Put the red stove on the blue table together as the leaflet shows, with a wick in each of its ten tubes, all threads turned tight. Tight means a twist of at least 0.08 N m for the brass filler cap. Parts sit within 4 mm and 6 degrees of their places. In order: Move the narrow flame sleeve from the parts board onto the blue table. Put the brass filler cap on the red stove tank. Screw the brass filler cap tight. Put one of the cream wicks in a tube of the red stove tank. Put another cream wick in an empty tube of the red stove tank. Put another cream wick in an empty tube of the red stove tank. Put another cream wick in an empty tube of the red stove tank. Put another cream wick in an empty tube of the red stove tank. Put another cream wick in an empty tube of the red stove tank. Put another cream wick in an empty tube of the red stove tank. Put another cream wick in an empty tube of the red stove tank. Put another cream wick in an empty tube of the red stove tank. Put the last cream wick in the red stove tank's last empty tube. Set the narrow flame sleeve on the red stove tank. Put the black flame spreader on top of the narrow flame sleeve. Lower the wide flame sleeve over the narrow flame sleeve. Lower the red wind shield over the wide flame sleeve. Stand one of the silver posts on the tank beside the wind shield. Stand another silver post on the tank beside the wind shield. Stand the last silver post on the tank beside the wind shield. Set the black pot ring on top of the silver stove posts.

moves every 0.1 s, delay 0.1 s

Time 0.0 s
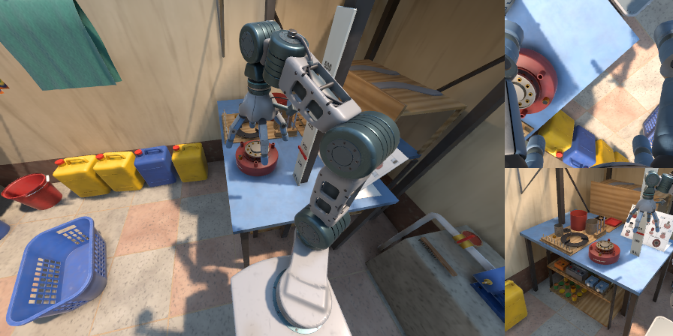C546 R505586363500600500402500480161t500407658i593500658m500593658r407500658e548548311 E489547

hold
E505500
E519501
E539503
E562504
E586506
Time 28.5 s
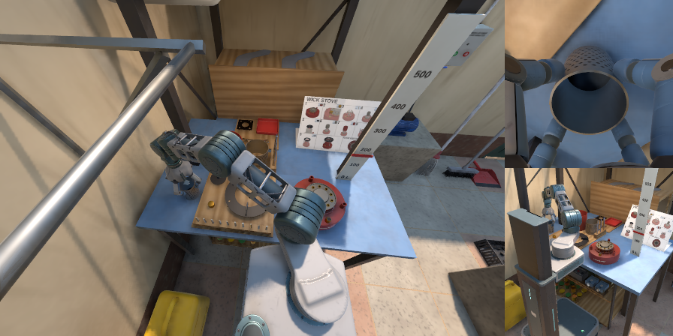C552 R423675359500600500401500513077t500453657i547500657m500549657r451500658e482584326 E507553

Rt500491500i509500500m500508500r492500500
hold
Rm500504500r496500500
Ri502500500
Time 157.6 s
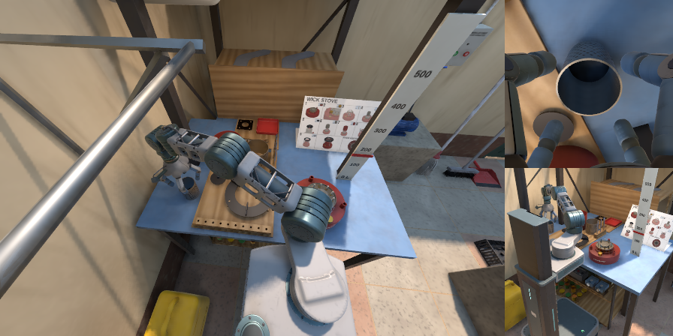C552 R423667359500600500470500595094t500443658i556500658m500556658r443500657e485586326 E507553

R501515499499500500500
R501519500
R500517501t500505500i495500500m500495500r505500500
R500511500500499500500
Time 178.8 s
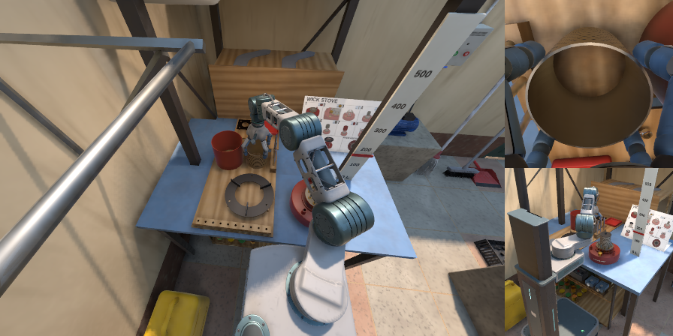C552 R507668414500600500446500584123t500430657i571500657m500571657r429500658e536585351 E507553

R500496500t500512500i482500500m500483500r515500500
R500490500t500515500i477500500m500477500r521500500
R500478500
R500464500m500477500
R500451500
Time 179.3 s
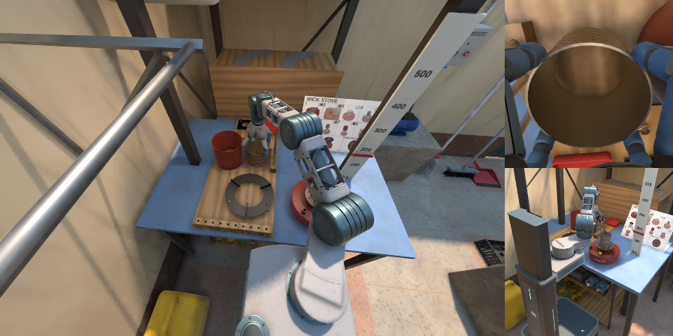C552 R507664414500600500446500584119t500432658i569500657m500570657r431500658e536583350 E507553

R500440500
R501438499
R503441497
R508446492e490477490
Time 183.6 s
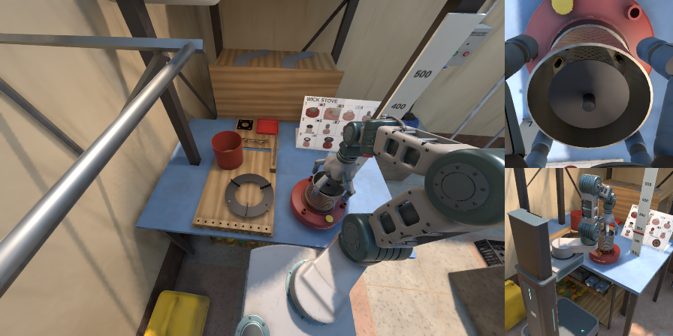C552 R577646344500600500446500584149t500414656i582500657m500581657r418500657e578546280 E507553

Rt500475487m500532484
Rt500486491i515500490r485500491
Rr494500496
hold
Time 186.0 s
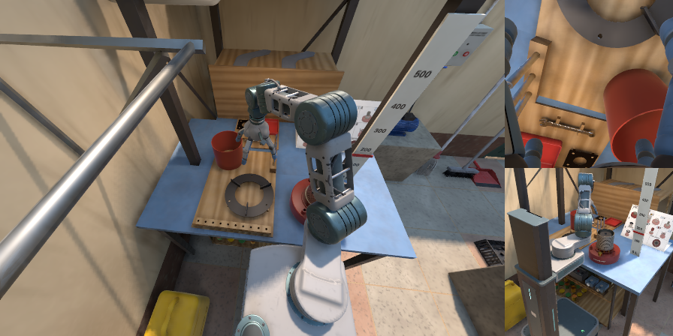C552 R502645393498600504414496550161t500402654i598500655m500598654r402500655e540557329 E507553

R449511536502490500500i501500500
R448511536503490500500
R452510532503491501500
R459508528502493501500
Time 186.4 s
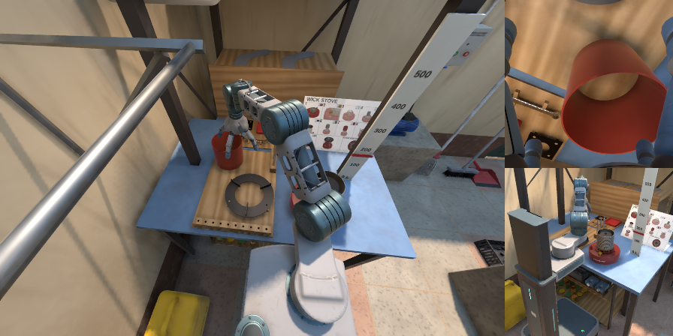C552 R480649407497600506407495537161t500401654i599500654m500599654r402500655e522570342 E507553

R470506522502495500500
R480504515502496500500
R489502509
hold
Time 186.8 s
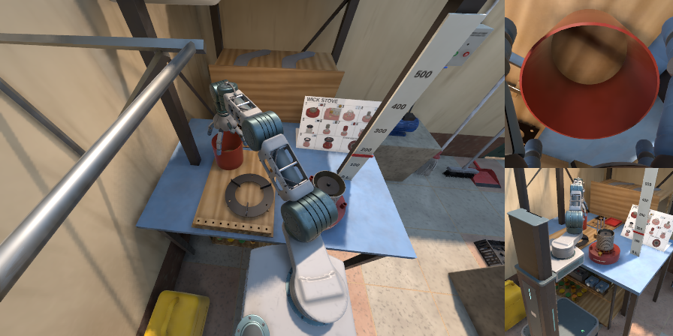C552 R468652415497600507405495530161t500401654i599500654m500599654r402500655e509583349 E507553

hold
hold
hold
hold
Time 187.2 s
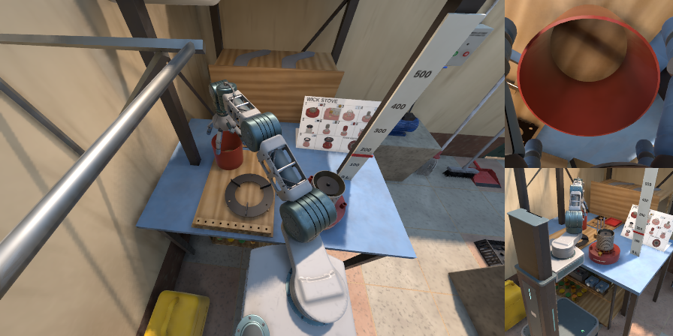C552 R467652416496600507405494530161t500401654i599500654m500599654r402500655e507585349 E507553

R500504500
R501508500501499500500
R501514500
R500518500
R500517500
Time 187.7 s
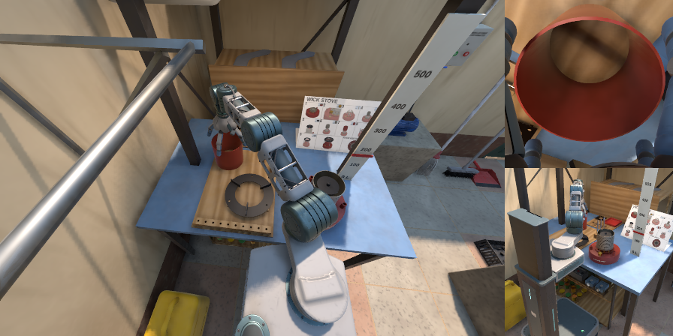C552 R467655416496600508405494529161t500401654i599500654m500599654r402500655e508585349 E507553

R500511500t500504502i495500503m500496502r506500503
R501505500500499500500
R500502500500498500500t500503502i494500502m500496502
R500500501500500500500t500503502m500497502r504500501
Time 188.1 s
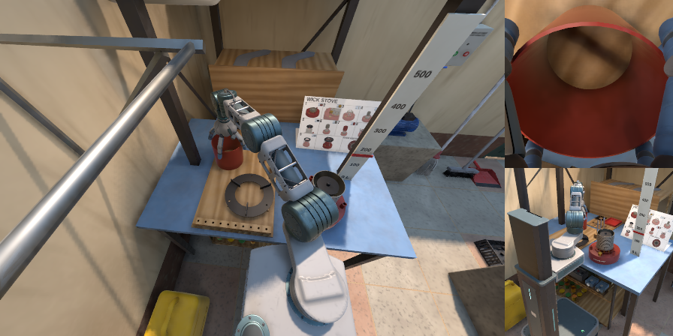C552 R467660416496600508404494529161t500404656i596500656m500597655r405500657e508586350 E507553

Rt500498500i499500501m500497502r499500500
Rt500498499i502500500m500492501
R500500500500498500500t500502501i495500502m500499500r503500501
Rt500510503i484500504m500491503r514500504
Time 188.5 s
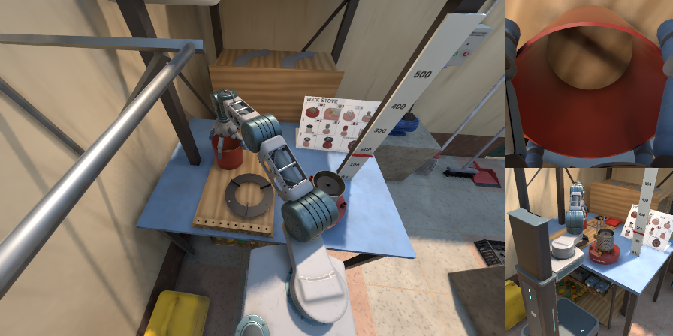C552 R467660416496600508404494529161t500403656i596500656m500593657r405500657e508586350 E507553

Rt500516505i474500506m500482506r524500506
Rt500519506i471500507m500472508r529500507
hold
Rt500516505
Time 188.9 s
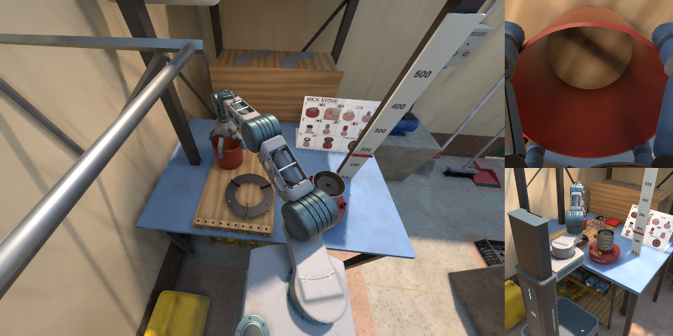C552 R467660416496600508404494527161t500408657i591500657m500591658r409500658e508586350 E507553

R501497500i473501506m500475506r528501506
R501491499i473501506r528501506
R503480497
R506466492500501500500i473501506m499474506r527501506
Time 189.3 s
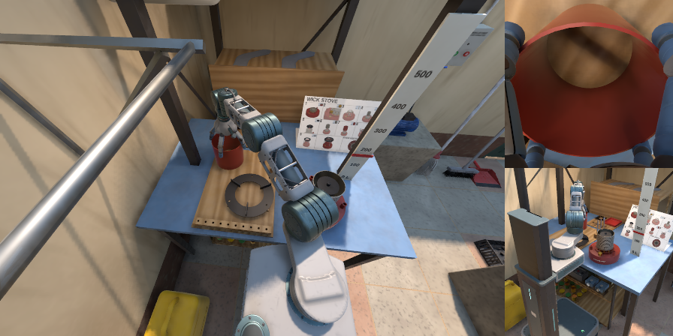C552 R468658415496600508404494527161t500408658i591500657m500591658r409500658e508585349 E507553

R515457483500502500500i473502506m499475506r527502506
R524454473500503500500i473502506m499475506r528502506e530460475
R533458464500504500500i473502506m499475506r528502506
R540464459499505500500i473502506m499474506r528502506
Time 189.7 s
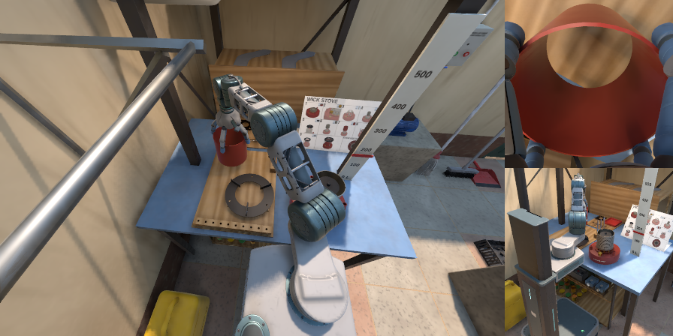C552 R475641407496600509405494530161t500408658i591500658m500591658r409500658e515573343 E507553

R543470458499505500500i473502506m499474506r528502506
R545472458499504500500i473503506m499475506r528503506
R546473458499504500500i473503506m499475506r528503506
R547473459498505500500i473503506m499475506r528503506
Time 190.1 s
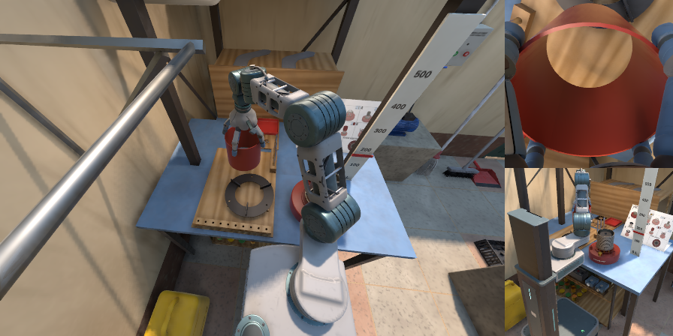C552 R493629390496599510407493537161t500408658i591500658m500591658r409500658e534557327 E507553

R548474461498505499500i473503506m498474506r528503506
R550475463499505499500i473503506m498474506r528503506
R551475464499505500500i473504506m498474506r528504506
R552475464499505500500i473504506m498475506r528504506
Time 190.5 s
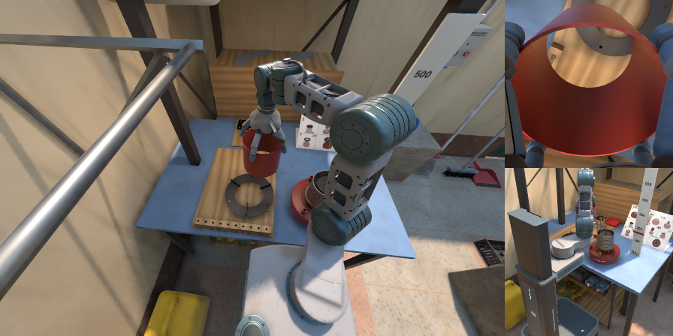C552 R514619375497599510410493544161t500408658i591500658m500591658r410500658e552548310 E507553

R553476466499505499500i473504506m498475506r528504506
R554477468499505499500t499515505i474504506m498474506r528504506
R555477470498505500500t499515505i474504506m498473506r528504506
R557477471499505500500t499515505i474504506m498473506r528504506
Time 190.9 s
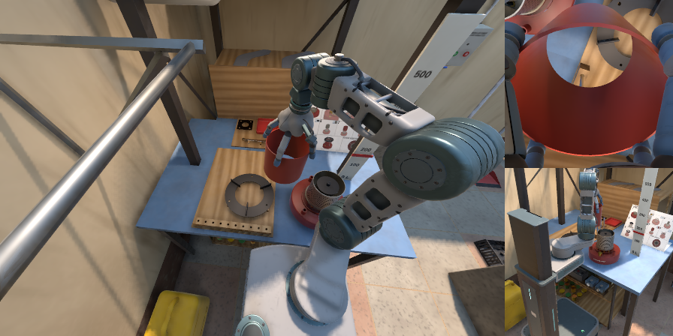C552 R536609361498599510414493550161t500408658i591500658m500590658r410500658e567546292 E507553

R558478473499505499500t499515505i474505506m498475506r528505506
R558479474499505499500t499515505i474505506m498475506r528505506
R553485478499505500500t499515505i474505506m498475506r528505506
R546495483499504500500t499515505i474505506m498474506r528505506e518499480
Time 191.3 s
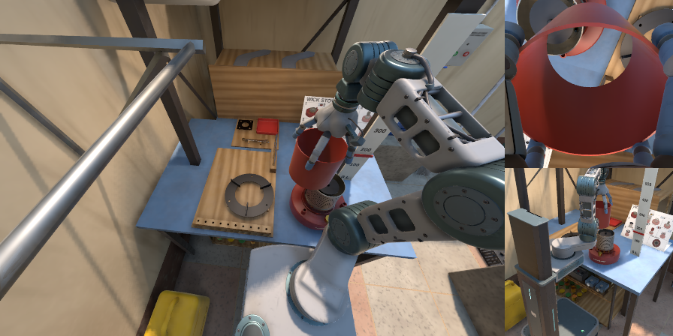C552 R560600350498600509417493556161t500408658i591500658m500590658r410500658e576548276 E507553

R540504487499504499500t499515505i474505506m498474506r528505506e522496483
R533517490500503500500t499515505i474505506m498474506r528505506e516497484
R522530492500502500500t499515504i474505506m498474506r529505506
R512547495t499515504i474505506m498474506r529505506
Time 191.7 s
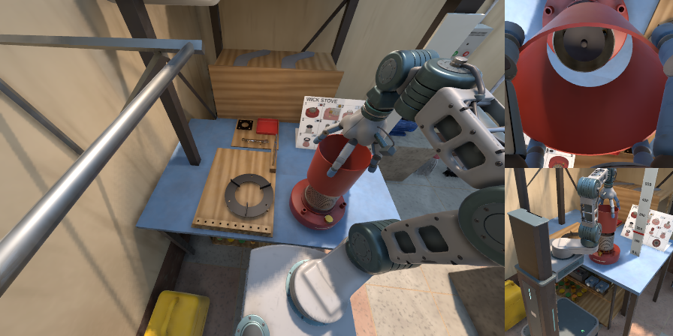C552 R575604345499600509420494560161t500408658i591500658m500590658r410500658e583547268 E507553

R505557499t499514504i474505506m498474506r529505506
R501556500t499514505i474505506m497474506r528505506
R500548500t499514505i474505506m497474506r528505506
R500535500t499514505i474505506m497473506r529505506
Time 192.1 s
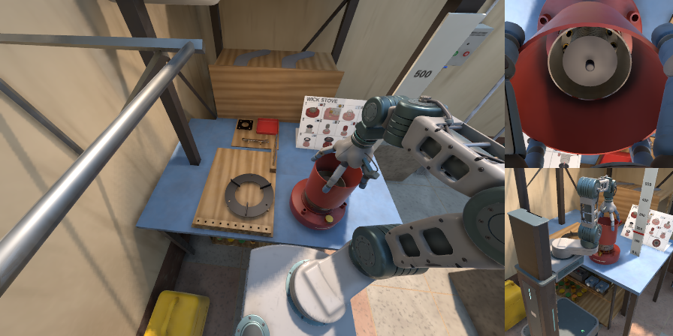C552 R577627344499600509420494560161t500408658i591500658m500590659r410500658e584547268 E507553

R500522499t499514505i474505506m497474506r529506506
R500510500t499514505i474505506m497474506r529506506
R500503500t499514505i474506506m497474506r529506506
Rt499514504i475506506m497474506r529506506
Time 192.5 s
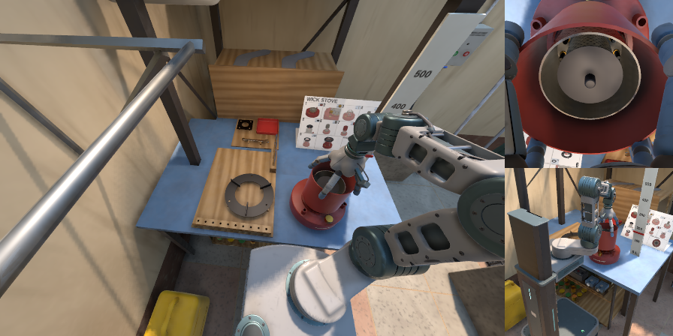C552 R577635344499600509420494560161t500407658i591500658m500590659r410500658e584546270 E507553

Rt499514504i475506506m497474506r529506506
Rt499514504i475506506m497475506r528506506
R499500500501500500500t499514505i474506506m497474506r528506506
R499502500503500500500t499514505i474506506m497474506r529506506
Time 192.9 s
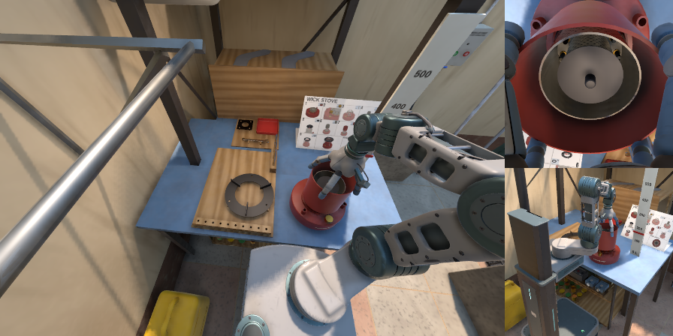C552 R577635344499600509420494560161t500408657i591500658m500590659r410500658e584546270 E507553

R499507499503500499500t499514505i474506506m497474506r529506506
R499512499502500499500t499514505i475506506m497475506r529506506
R499515500501500500500t499514505i475506506m497475506r528506506
R500513500t499514505i475506506m497475506r528506506
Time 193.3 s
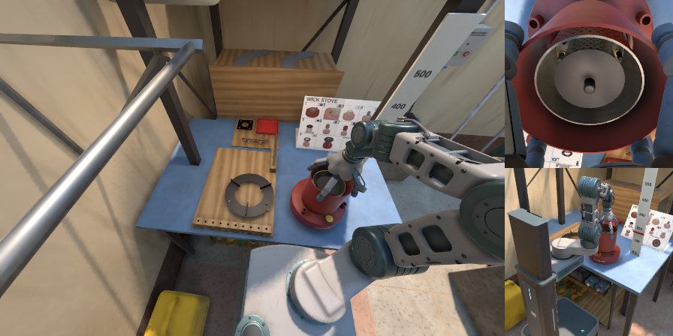C552 R577640344500599513420492560161t500407658i591500658m500589659r411500659e584547270 E507553

R500510499t499514504i475506506m497474506r528506506
R500508500t499514504i475506506m497474506r528506506
R500506500t499514504i475506506m497475505r528506506
Rt499513504i474506506m497475505r528506506
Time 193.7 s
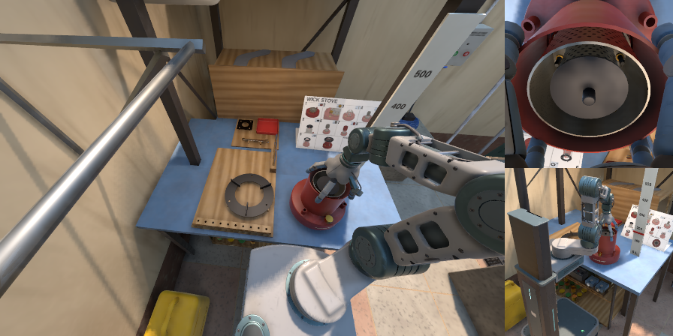C552 R577644344499599513421492560161t500408657i591500658m500589659r411500659e584546272 E507553

Rt499513505i474506506m497476506r528506506
R500501500t499513505i474506506m497476506r528506506
Rt499514505i474506506m497475506r528506506
R500502500t499512503i479504505m497477505r524504505
Rt500505502i491502503m499491503r510502503
R500501501t500499500i501500500m500501500r499500500
R500500501t500497499i503500500m500503499r497500499
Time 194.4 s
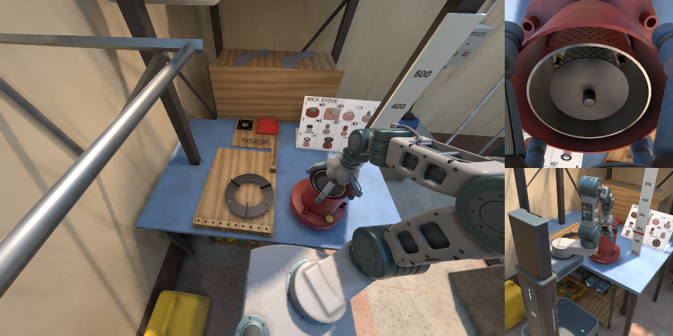C552 R577644344499599514421491560161t500407657i591500657m500590659r410500658e584546272 E507553

Rt500496498i504500499m500504498r496500498
Rt500495497i506500498m500506497r494500497
Ri505500497m500506497r494500497
Rt500499499
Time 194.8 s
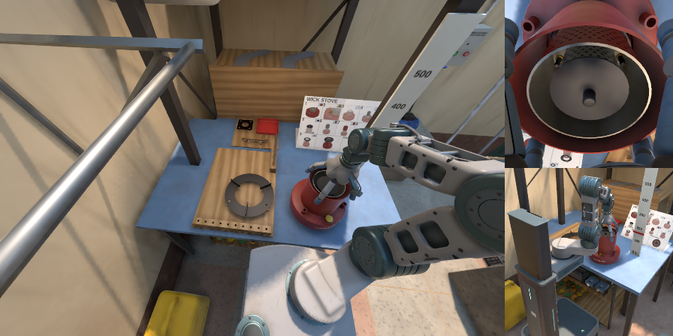C552 R577644344499599513421492560161t500402655i596500656m500594657r406500657e584546272 E507553

Ri501500499
hold
hold
R500498500
R500496500
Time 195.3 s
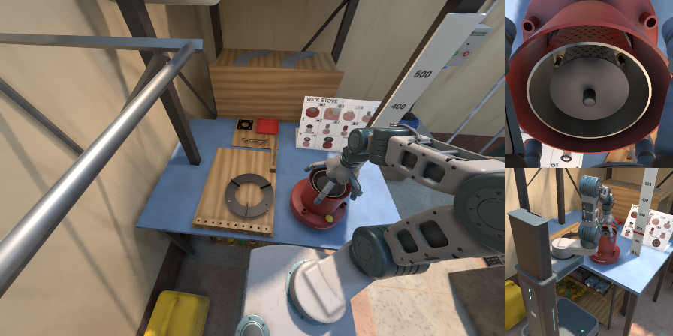C552 R577644344500599513421492560161t500401654i599500654m500598655r402500655e584546272 E507553

R500493500
R500491499
R500488500
R499486500t500505503i495500503m500494503r504500503
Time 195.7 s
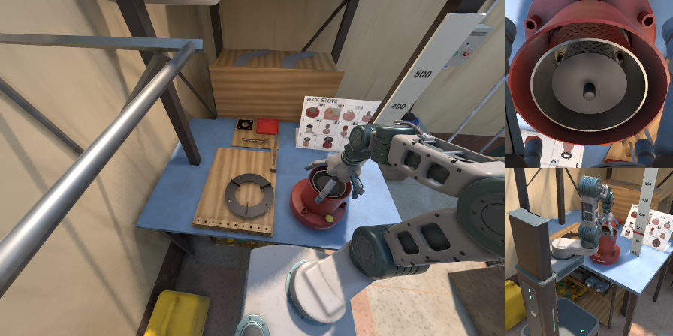C552 R577641344500599513421492560161t500401654i599500654m500598655r402500655e584546271 E507553

R498485502t500511504i489500504m500488503r510500503
R497485504t500511503i489500503m500488502r511500503
R496485506499500500500t500512501i490500501m500487500r511500501
R494486507t500511500i488500500m500489500r512500500
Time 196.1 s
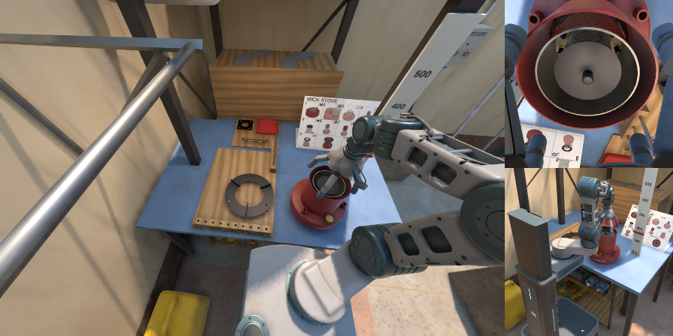C552 R576635345500599513421492560156t500412658i589500658m500587658r411500658e584547269 E507553

R492488509t500511500i488500500m500489500r511500500
R491491511t500511500i488500500m500488500r511500500
R489494513499500500500t500511500i489500500m500488500r511500500
R487496515t500511500i489500500m500489500r511500500
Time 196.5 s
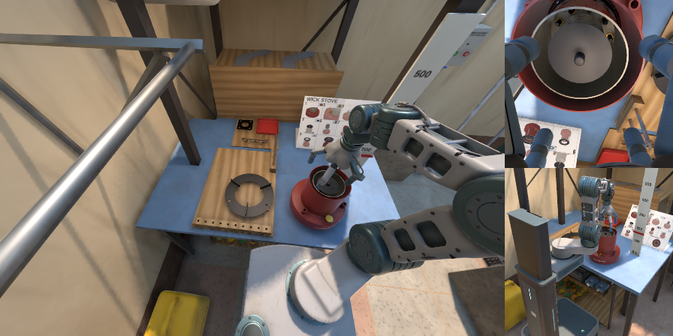C552 R573630349500599512420492560128t500426658i575500658m500573658r425500658e583547272 E507553

R486498517499500500500t500511500i489500500m500488500r511500500
R485500518499500500500t500511500i489500500m500488500r511500500
R484502518499500500500t500511500i489500500m500488500r511500500
R484503519499500500500t500511500i488500500m500488500r511500500
